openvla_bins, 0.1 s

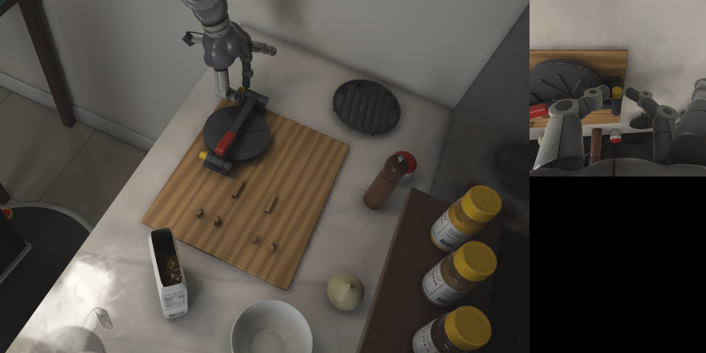R -58 -213 1172, 23 56 79, 43 -79 44, 26, tips 0 -26 176, 30 123 158, 0 24 178, -30 123 158. Camera 962, 12 -52 -85

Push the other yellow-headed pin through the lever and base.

129 127 126 128 128 128 44 128 128 128 128 128 128 128 128 128 128 128 128
